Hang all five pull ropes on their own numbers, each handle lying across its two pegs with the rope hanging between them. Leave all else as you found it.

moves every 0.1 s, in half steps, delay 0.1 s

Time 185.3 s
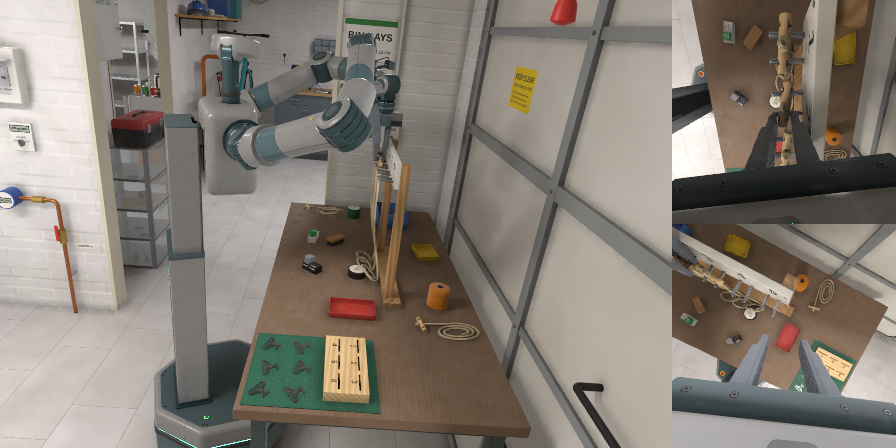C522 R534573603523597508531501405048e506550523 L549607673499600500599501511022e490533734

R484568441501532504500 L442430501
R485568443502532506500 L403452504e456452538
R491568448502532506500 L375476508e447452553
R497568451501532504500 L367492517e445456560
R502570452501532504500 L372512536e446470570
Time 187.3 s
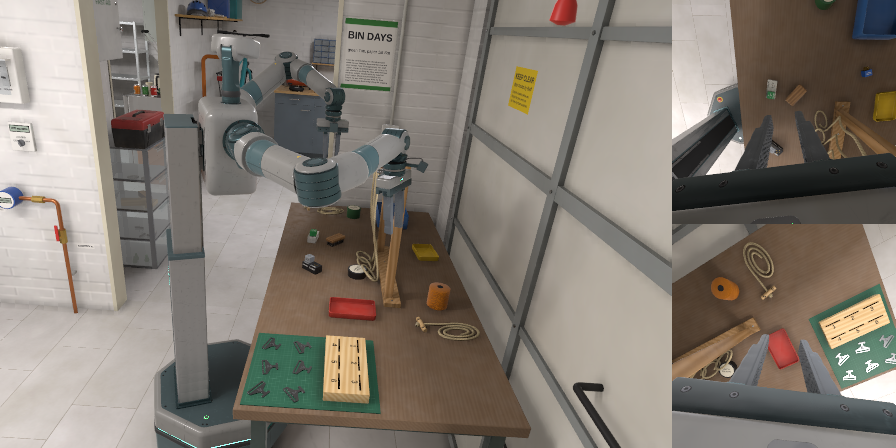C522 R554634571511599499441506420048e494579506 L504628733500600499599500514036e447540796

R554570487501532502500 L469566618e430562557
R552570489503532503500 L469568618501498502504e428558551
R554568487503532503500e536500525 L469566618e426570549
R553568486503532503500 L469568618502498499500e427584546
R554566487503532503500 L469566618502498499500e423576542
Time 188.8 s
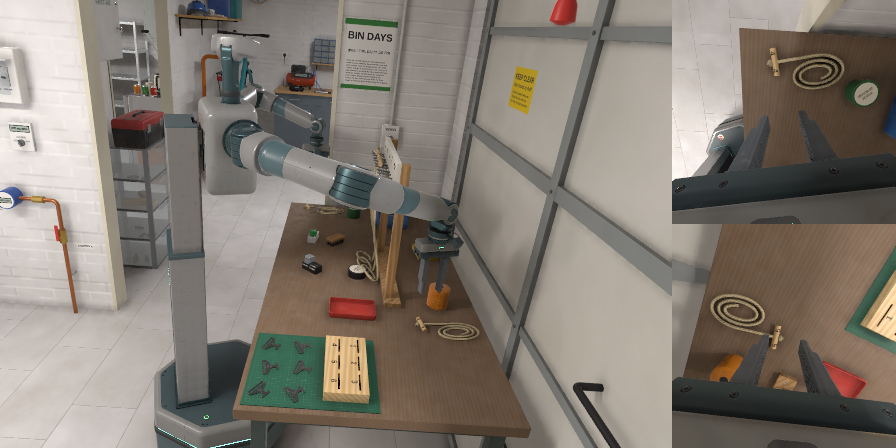C522 R587680563500600499403500474048e517586524 L488673805500600499598500518047e407579818

R515580496500510500500 L490610539
R507580497 L493614523
R504576499 L494610512
R500554497 L497578503
hold
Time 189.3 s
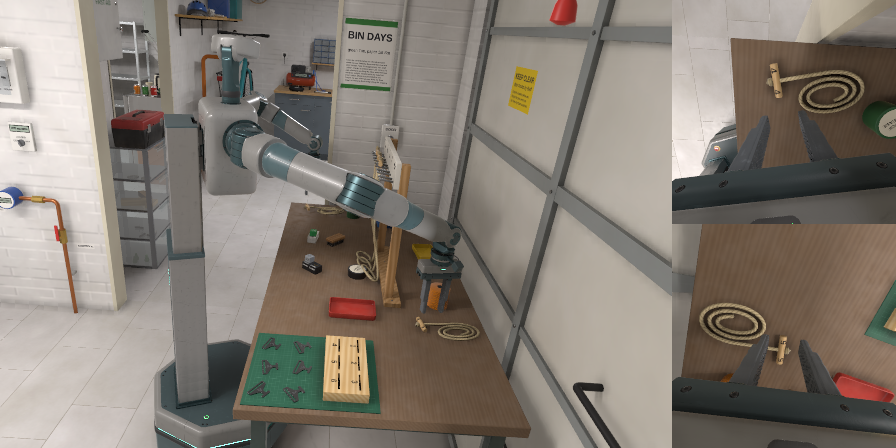C522 R591699562499600500402499482048e522594530 L485699815500600499598500518047e411588818

hold
hold
R497498500 L497498500
hold
hold
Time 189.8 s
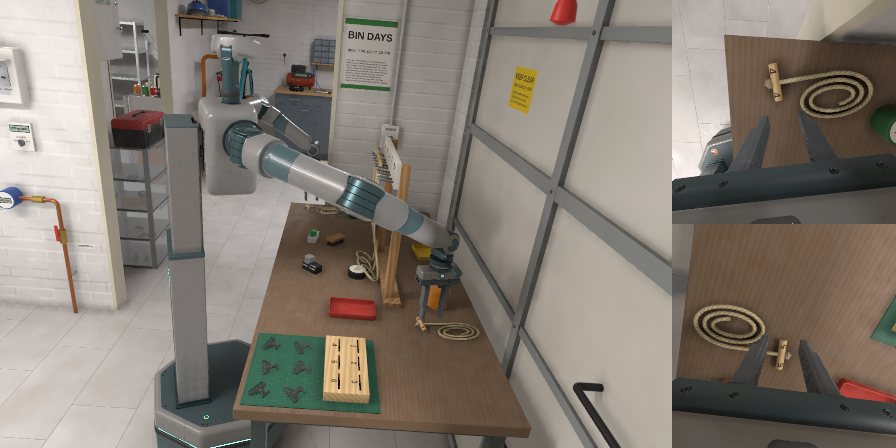C522 R591703562500600500402500482048e522596531 L485704815501600500598499518047e413590818

L499498498
R498498501 L499498496
hold
hold
hold
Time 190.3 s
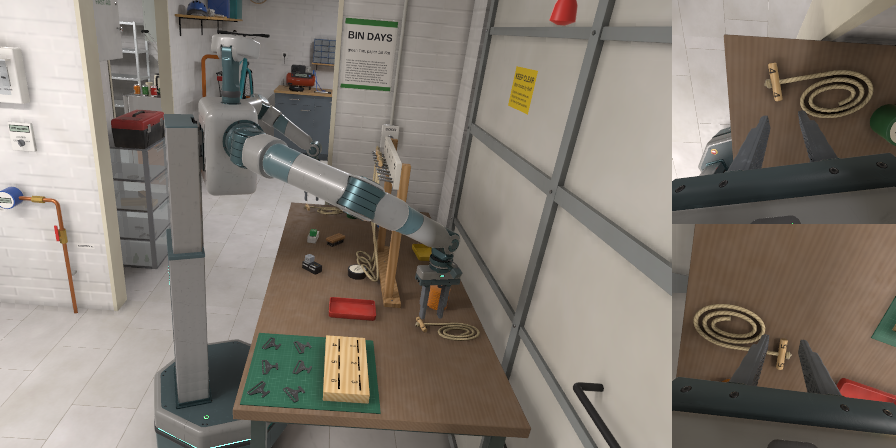C522 R591703562500600500402500482048e522596531 L485704815501600500598499518047e413590818

R494530518
R491562533502500499500
R489580534
R493576526
R496558511
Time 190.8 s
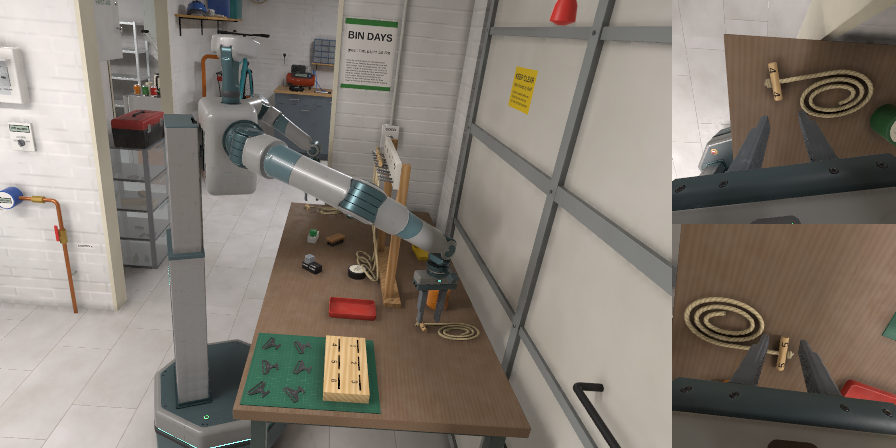C522 R590711566500600500402500482048e524600534 L485704815501600500598499518047e413591818

R497542505e512520524
R497524500
R498512501
R498504501
hold
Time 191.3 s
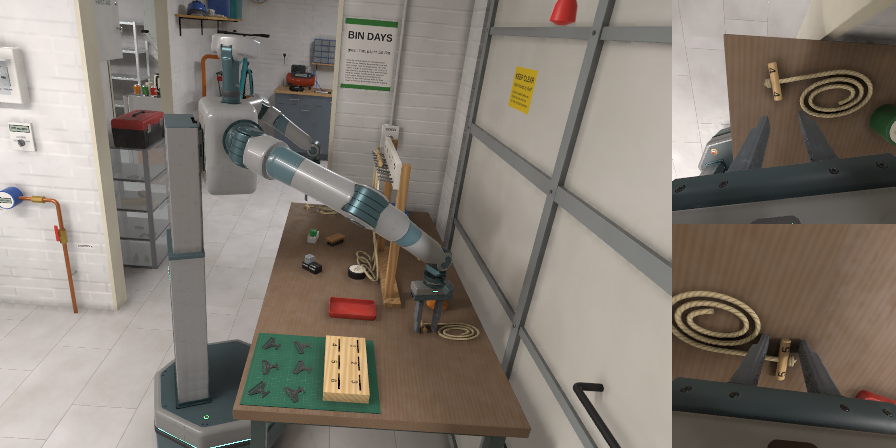C522 R590720568500600500402500482048e526604538 L485704815501600500598499518047e413590818

hold
R499498498500500500460
R499498498500500500460
R497498500500500500466
R497498500
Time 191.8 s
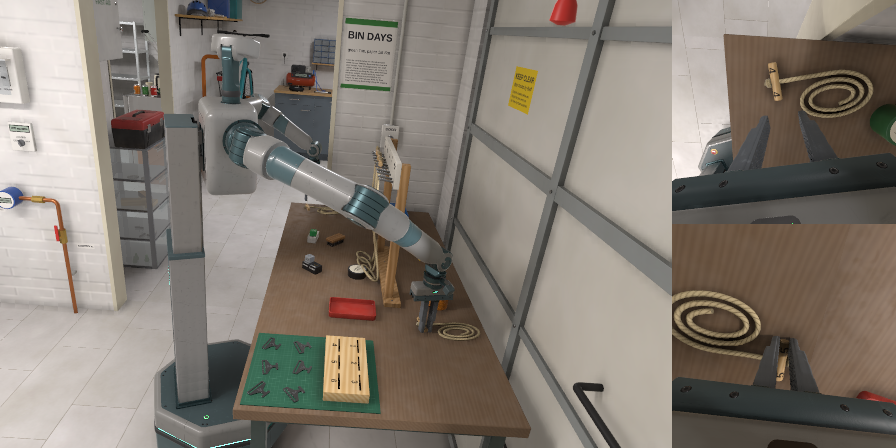C522 R590721568500600500402500482015e526604538 L485704815501600500598499518047e413590818

hold
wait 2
R499450498
R499404498
R501366502
R503356503500502503500
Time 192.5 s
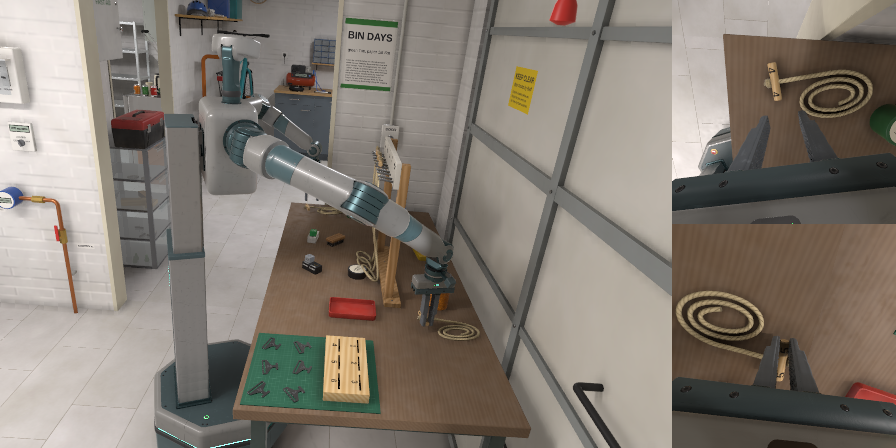C522 R590714568501600500402501482015e525600535 L486704815501600500598500518047e413590818

R506354508
R509354511500504503500e496440488
R510356512e495440494
R512354511
R512354511500502500500
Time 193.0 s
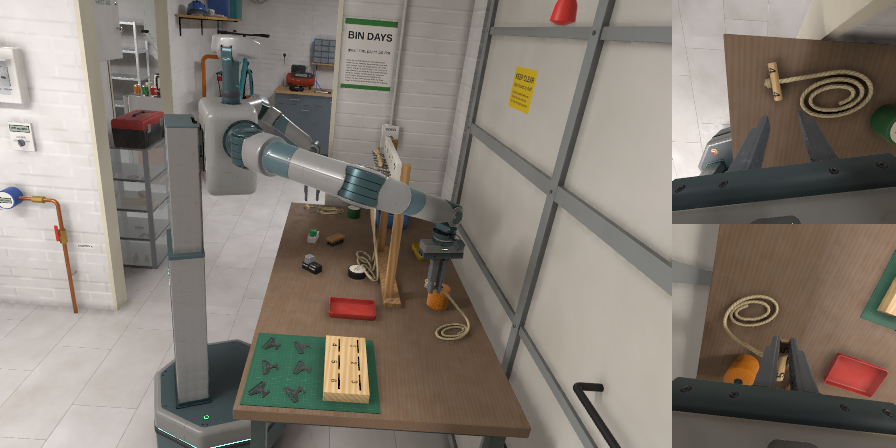C522 R592681570500600500401500484015e522587529 L485704815501600500598500518047e413591818

R510354510500504500500
R510356512
R509356511498504501500e508444517
R512356511
R512354511498504501500
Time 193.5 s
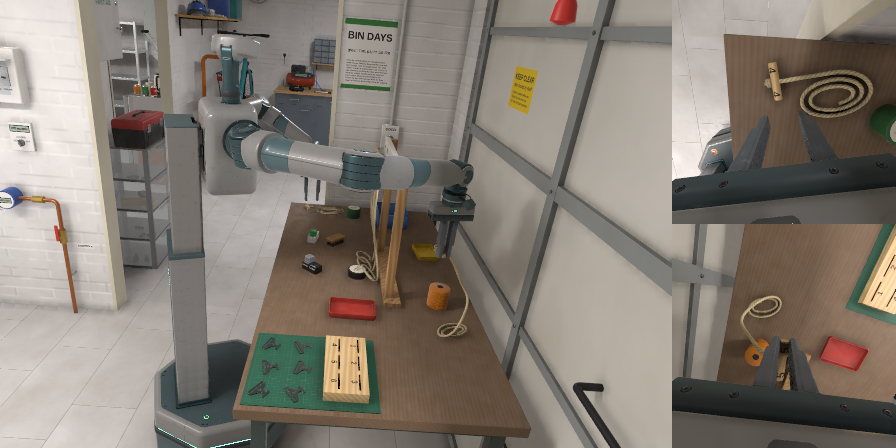C522 R595654572500600500401500486015e521577529 L485704815501600500598499518047e413590818

R510354512
R510354512500504500500
R510356510
R512356511500504500500
R512356511e519434552
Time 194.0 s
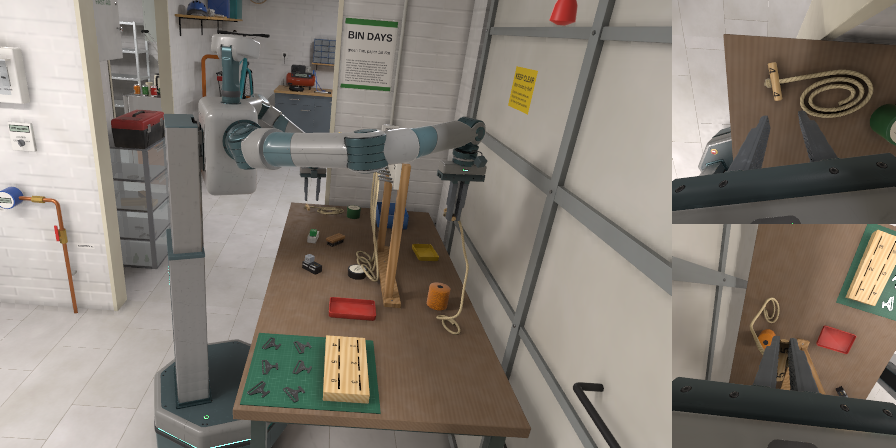C522 R598620574500600500401500489015e523565534 L485704815501600500598499518047e413590818

R510354512e515426557
R502354512500504500500e512428557
R490356510e506430552
R466362509499504498500e488422533
R441374506499504498500e468416511
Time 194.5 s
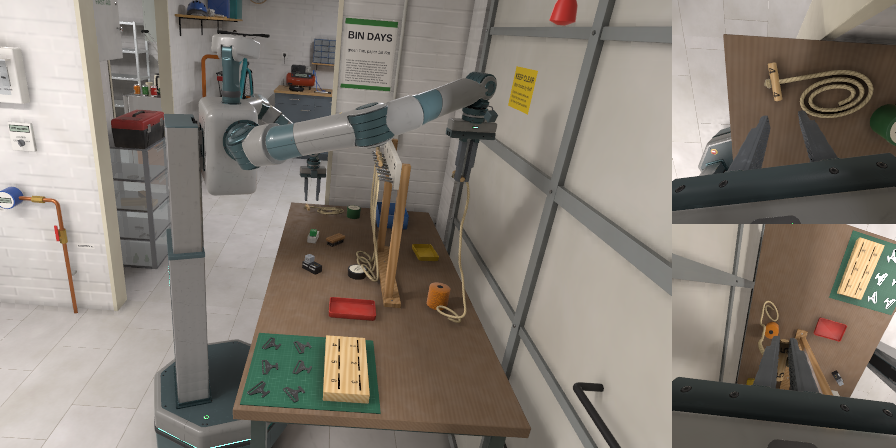C522 R599590577500600501400500491015e525551543 L485704815501600500598500518047e413590818

R408400504e446424477
R382428500500504500500e433446449
R364458497501504502500e432476429
R357480495e434502422
R354496494501504504500e440518422
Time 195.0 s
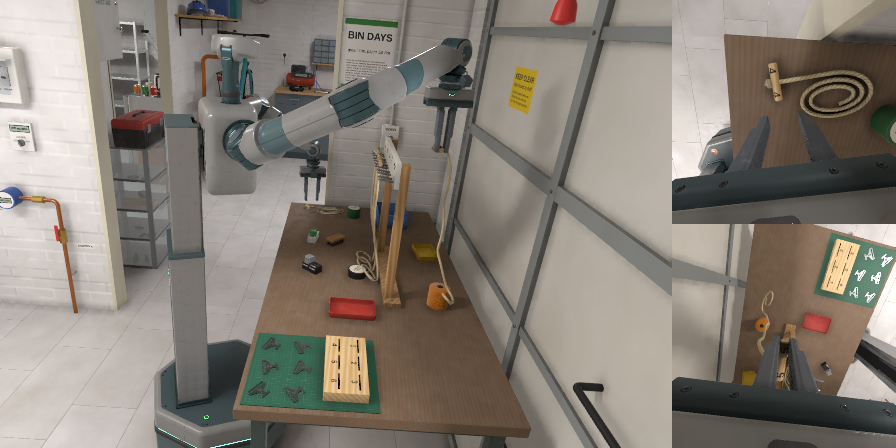C522 R578573578502600500400502494015e513537536 L485704815501600500598499519047e413590818

R354502494e444528427
R353502496501504504500e446530433
R353502496e448532439
R350502495e450530445
R350504495500504503500e447524450
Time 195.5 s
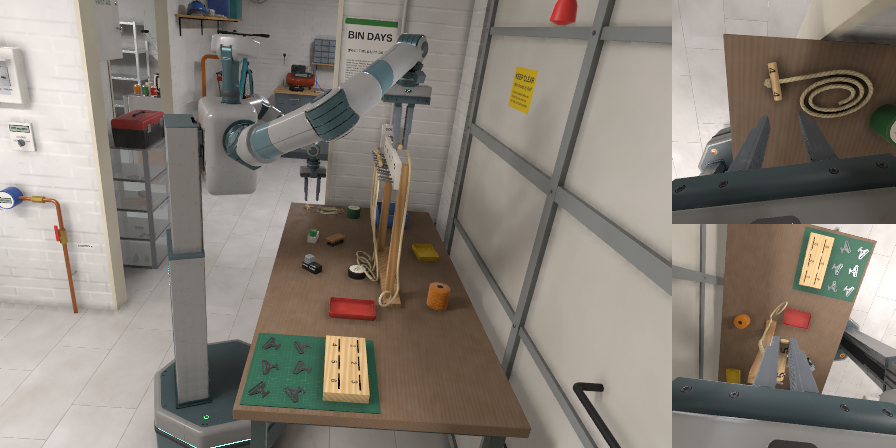C522 R551573578501600500400501496015e499542520 L485704815501600500598499518047e413590817

R352504498e446518456
R354504507e453512464
R366502531501504502500e476502483
R382504561e498482507
R417504595501504504500
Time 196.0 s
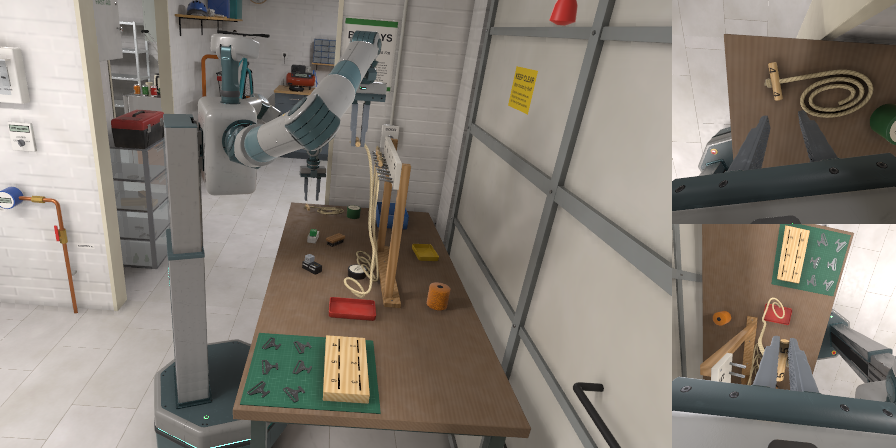C522 R521573579501600500400501498015e489546511 L485704815501600500598499519047e413590818

R454506622501504504500
R491514633
R519526629e551430585
R544546606503502500500e553456573
R563562578e554484557
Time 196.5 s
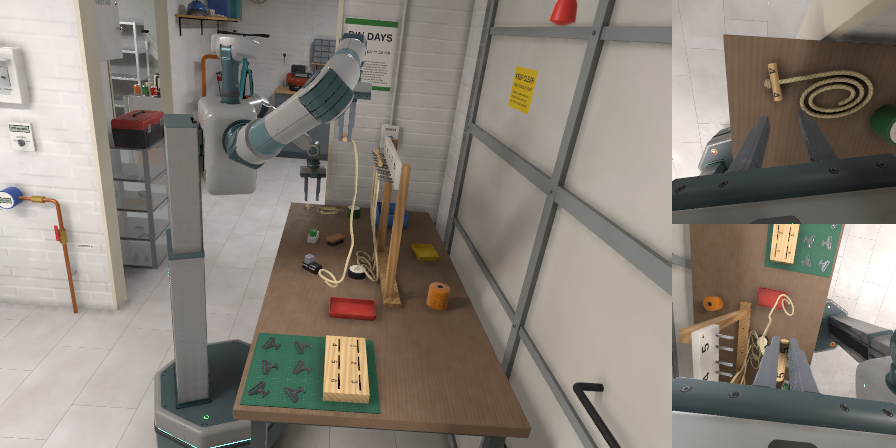C522 R512576602500600498400500501015e495533524 L485704815501600500598499518047e413590817

R573576546e553512537
R576578524e545526520
R556558509
hold
R510510500
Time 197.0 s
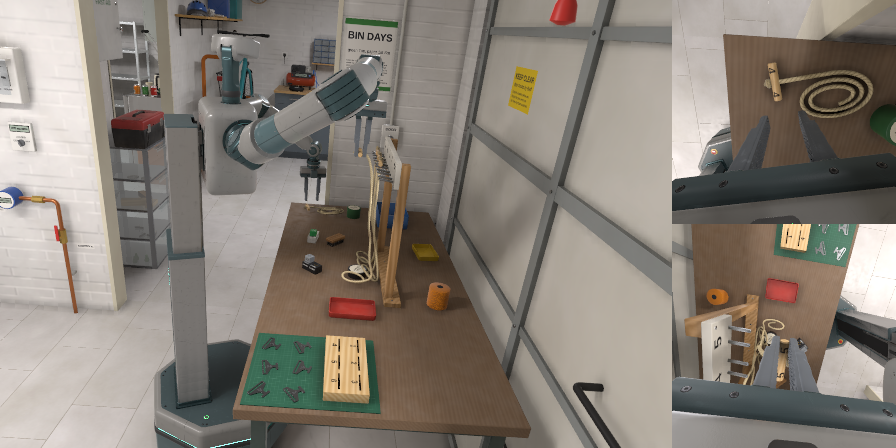C522 R526589613499600499400499502015e505533532 L485704815501600500598499518047e413590818

R500502500502500499500
R499500498
hold
hold
hold
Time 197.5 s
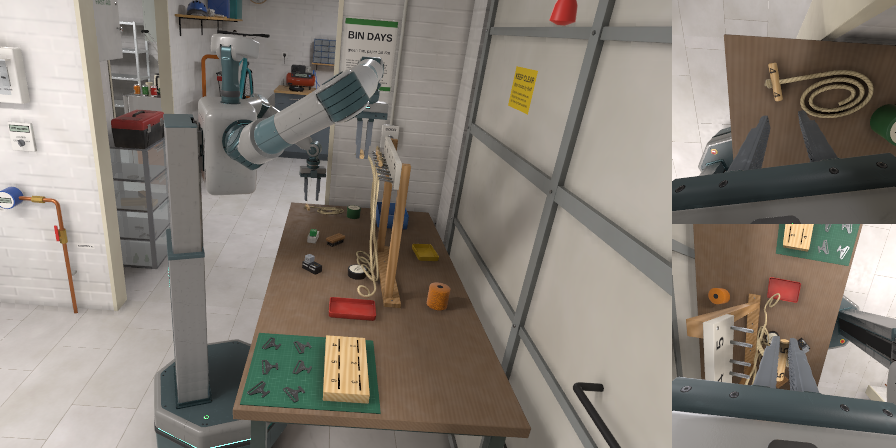C522 R528591613500600500400500501015e505534531 L485704815501600500598499519047e413590818

hold
hold
hold
hold
hold
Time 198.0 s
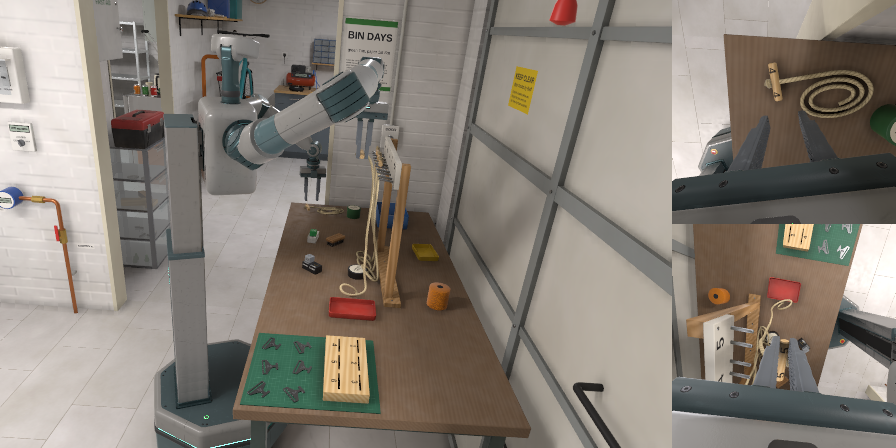C522 R528591613500600500400500501015e505534531 L485704815501600500598499518047e413590818

hold
hold
hold
hold
hold
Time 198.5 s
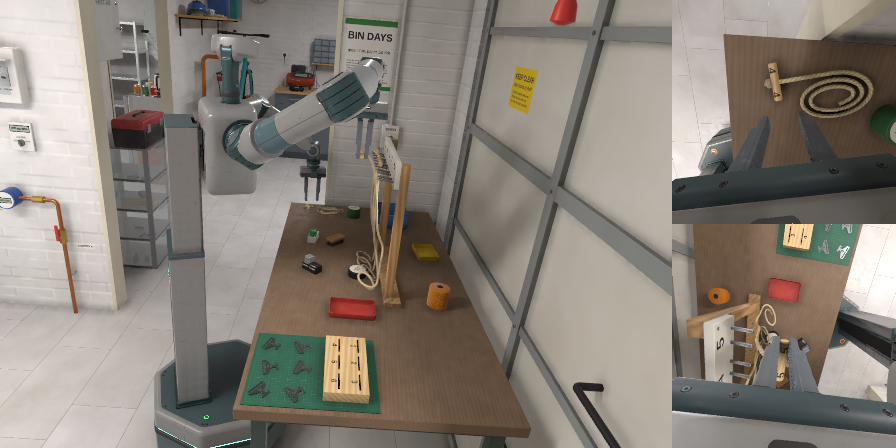C522 R528591613500600500400500501015e505534531 L485704815501600500598499518047e413590818

hold
hold
hold
hold
hold
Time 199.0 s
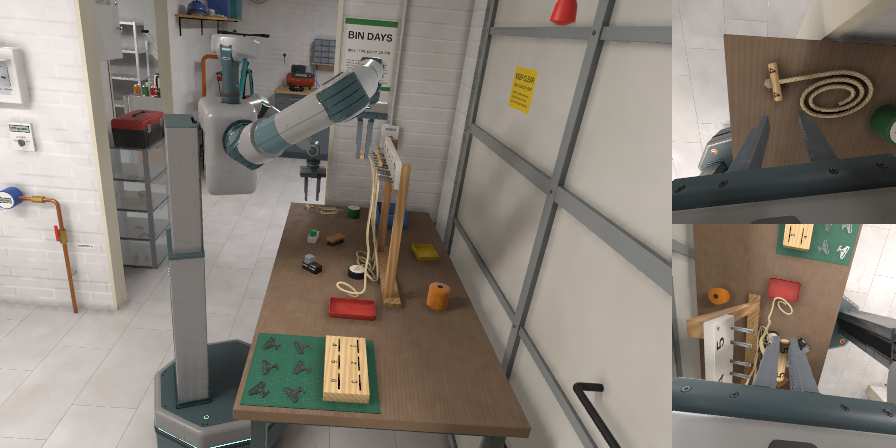C522 R528591613500600500400500501015e505534531 L485704815501600500598499518047e413590818

hold
hold
hold
hold
hold
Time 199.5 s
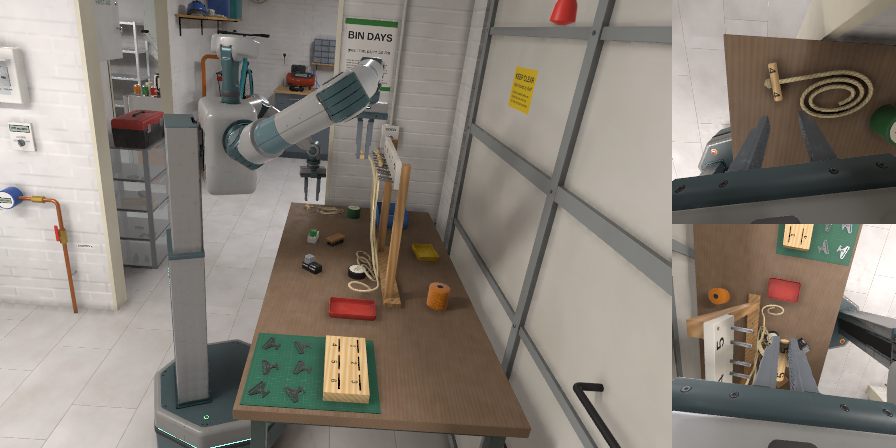C522 R528591613500600500400500501015e505534531 L485704815501600500598499518047e413590818

hold
hold
hold
hold
hold
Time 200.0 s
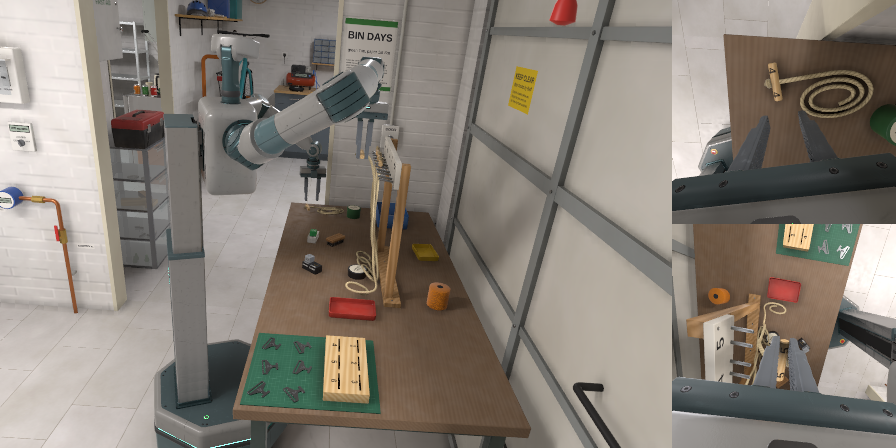C522 R528591613500600500400500501015e505534531 L485704815501600500598499518047e413590818

hold
hold
hold
hold
hold
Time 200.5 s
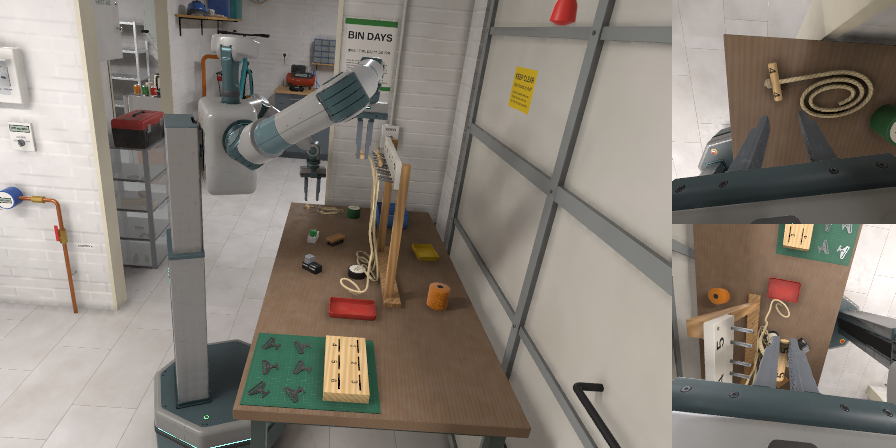C522 R528591613500600500400500501015e505534531 L485704815501600500598499518047e413590818

hold
hold
hold
hold
hold
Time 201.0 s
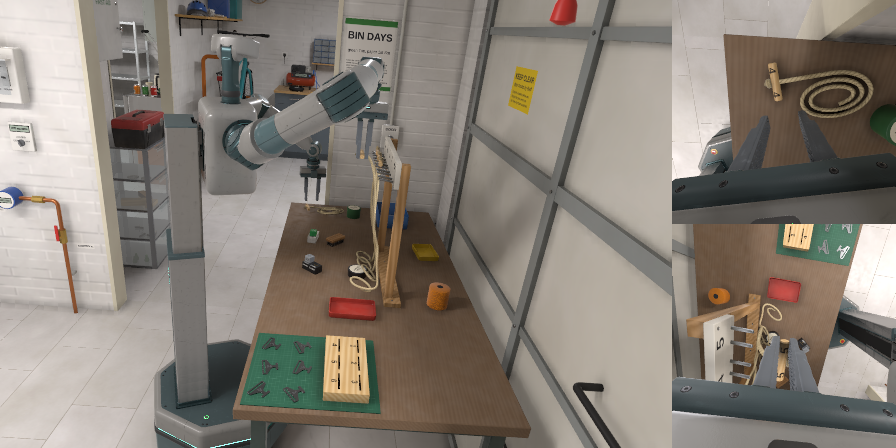C522 R528591613500600500400500501015e505534531 L485704815501600500598499518047e413590818

hold
hold
hold
hold
hold
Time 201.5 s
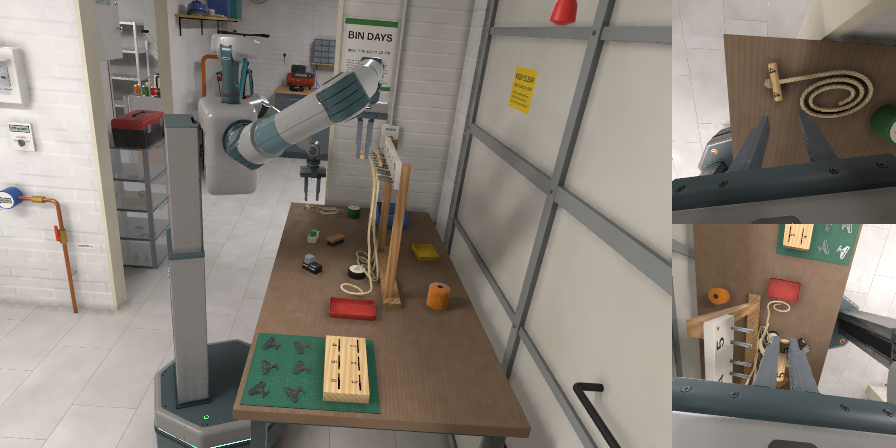C522 R528591613500600500400500501015e505534531 L485704815501600500598499518047e413590818

hold
hold
hold
hold
hold
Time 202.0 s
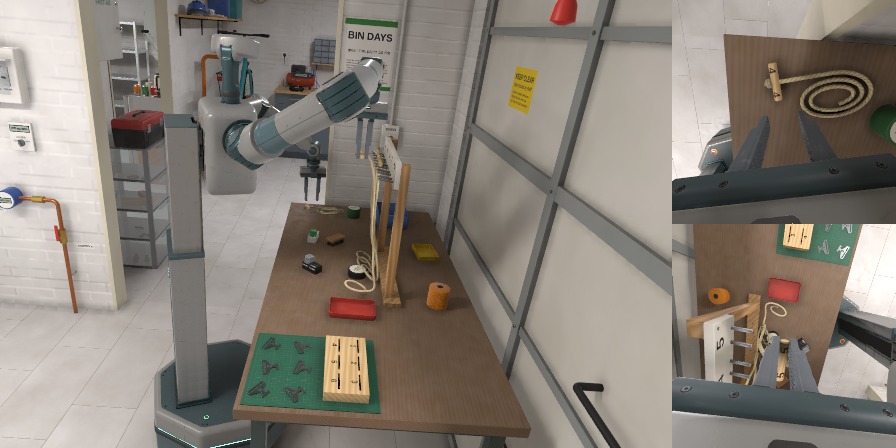C522 R528591613500600500400500501015e505534531 L485704815501600500598499518047e413590818

hold
hold
hold
hold
hold
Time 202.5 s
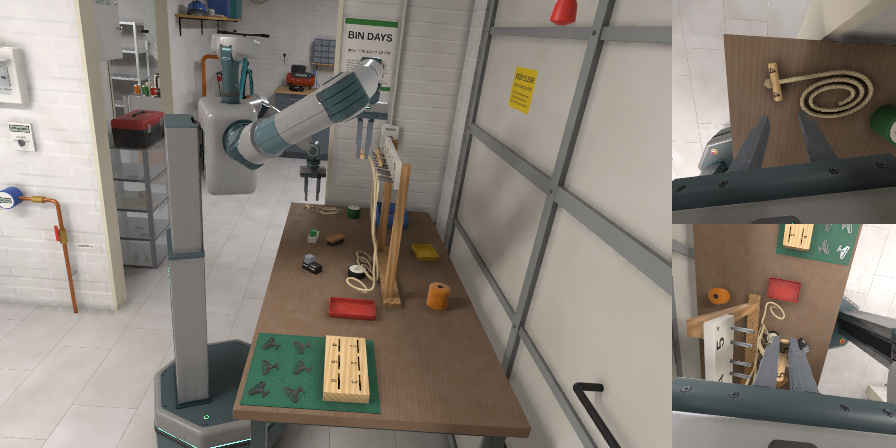C522 R528591613500600500400500501015e505534531 L485704815501600500598499518047e413590818

hold
hold
hold
hold
hold
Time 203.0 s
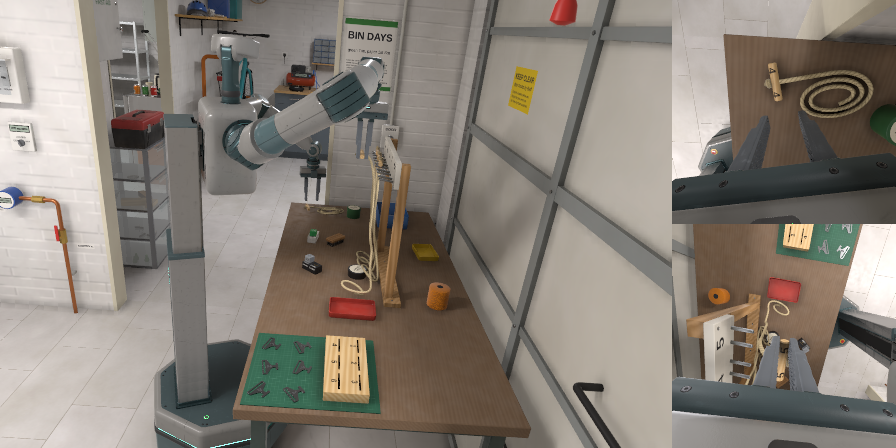C522 R528591613500600500400500501015e505534531 L485704815501600500598499518047e413590818

hold
hold
hold
hold
hold
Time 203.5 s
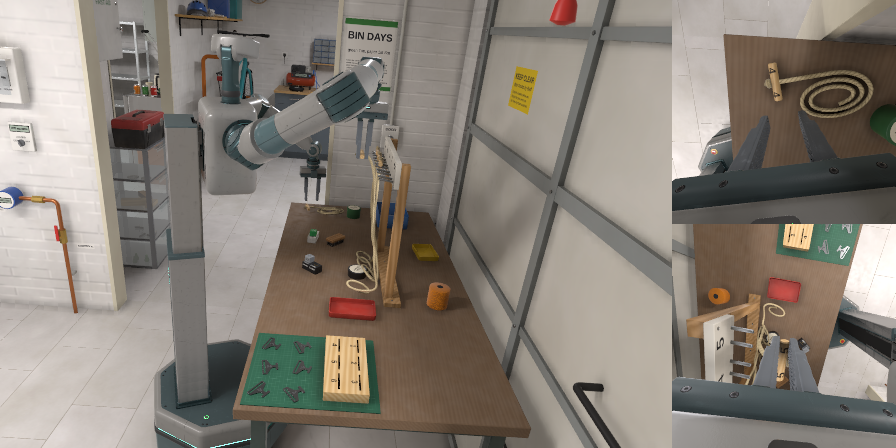C522 R528591613500600500400500501015e505534531 L485704815501600500598499518047e413590818

hold
hold
hold
hold
hold
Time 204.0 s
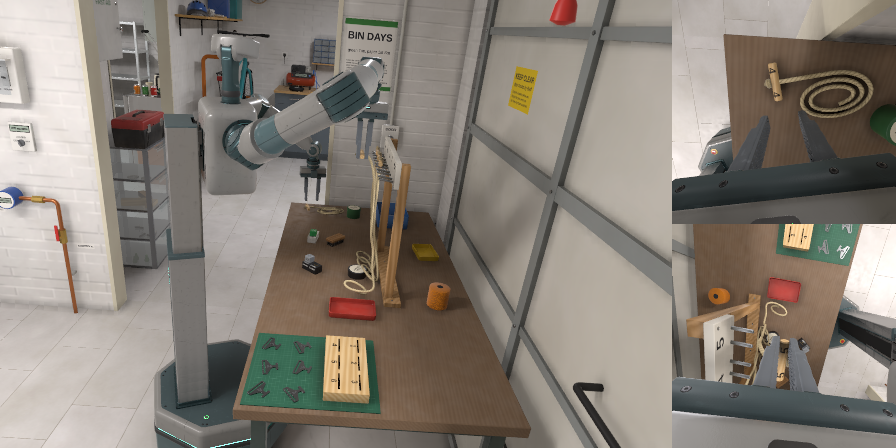C522 R528591613500600500400500501015e505534531 L485704815501600500598499518047e413590818

hold
R503502497500498500500
R536526497500486500500
R572552496502476499500
R592566496502478499500
R592564496e535532515
R576552495
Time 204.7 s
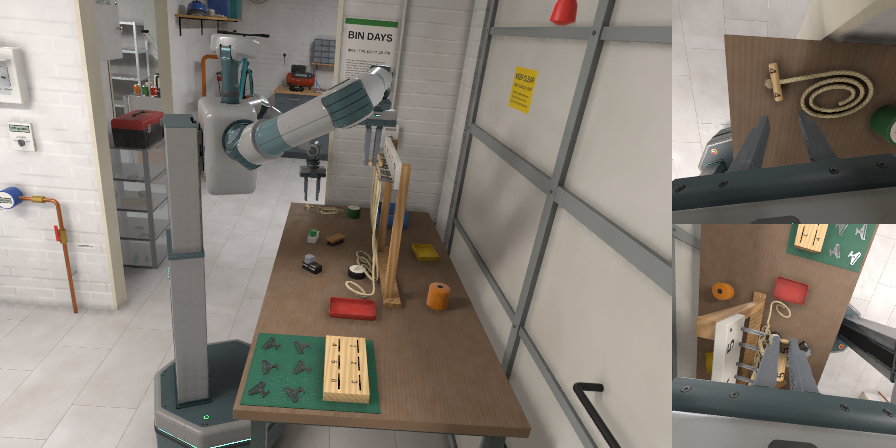C522 R535596613499600500400499493015e510538532 L485704815501600500598499519047e413590818

R554540497
R532530498 L496496498
R516520497
R507512499
R503508497500500500510
